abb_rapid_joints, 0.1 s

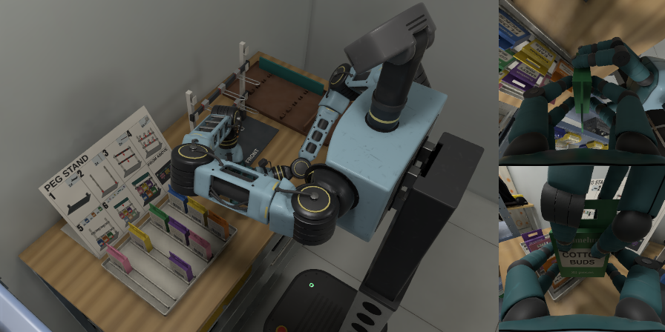R joints 52 30 -117 100 115 48 35, 414 51 937, 67 72 -19, 73 -69 -1, 68, tips 18 -41 131, 19 43 131, -19 43 131, -19 -41 131. L joints 88 13 -112 84 -83 81 -65, 419 53 973, -18 19 -97, -71 -70 0, 17, tips 19 17 131, 19 -16 131, -19 -16 131, -19 18 131. Torso joints 836. Base. Camera -84 669 2015, 36 -52 -77, -82 -58 0
T_ROB_R: MoveAbsJ [51.9,30.2,-117.2,99.9,115.3,47.8,34.6], vmax, fine, tool0;
T_ROB_R: g_MoveTo 67.6;
T_ROB_R: Set_thumb [18.2,-41.1,131.2];
T_ROB_R: Set_index [18.6,42.7,131.1];
T_ROB_R: Set_middle [-18.6,42.9,131.1];
T_ROB_R: Set_ring [-18.6,-41.0,131.3];
T_ROB_L: MoveAbsJ [87.6,12.8,-111.6,84.3,-83.5,81.4,-65.1], vmax, fine, tool0;
T_ROB_L: g_MoveTo 17.2;
T_ROB_L: Set_thumb [18.6,16.9,130.7];
T_ROB_L: Set_index [18.6,-16.5,130.8];
T_ROB_L: Set_middle [-18.6,-15.7,131.0];
T_ROB_L: Set_ring [-18.6,17.5,131.1];
Set_torso [835.8];
Set_base [0.0,0.0,0.0];

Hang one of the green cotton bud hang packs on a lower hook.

T_ROB_R: g_MoveTo 49.6;
T_ROB_R: Set_thumb [18.2,-33.3,130.2];
T_ROB_R: Set_index [18.6,30.0,130.1];
T_ROB_R: Set_middle [-18.6,30.3,130.1];
T_ROB_R: Set_ring [-18.6,-31.5,130.3];
T_ROB_L: MoveAbsJ [87.7,12.9,-111.6,84.3,-83.5,81.4,-65.1], vmax, fine, tool0;
T_ROB_L: g_MoveTo 19.6;
T_ROB_L: Set_thumb [18.6,19.1,130.7];
T_ROB_L: Set_index [18.6,-18.6,130.8];
T_ROB_L: Set_middle [-18.6,-17.9,131.0];
T_ROB_L: Set_ring [-18.6,19.6,131.1];
